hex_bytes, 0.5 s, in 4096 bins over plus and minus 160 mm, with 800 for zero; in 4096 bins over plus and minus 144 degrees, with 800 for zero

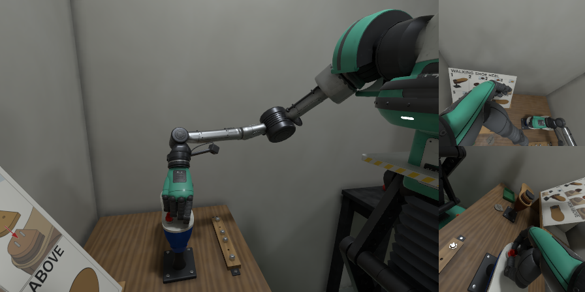R -81 327 501, 1 100 2, 17 2 -99, 5, tips 17 32 106, 18 61 107, 7 43 70, -9 40 63, -21 39 57. L -37 -151 229, -13 68 72, 85 -29 43, 96, tips 15 12 123, 21 -106 124, 4 -106 125, -13 -107 122, -28 -104 102. Base. Camera 494, 1 24 97, 100 -2 0

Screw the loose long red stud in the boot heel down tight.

8107E97FC7FE805AF6FFF80080C7FB8008008008018017CA7FB8057CE7FA8047E2800800800800800800000800800800800800800800800800800800800800800800800800800
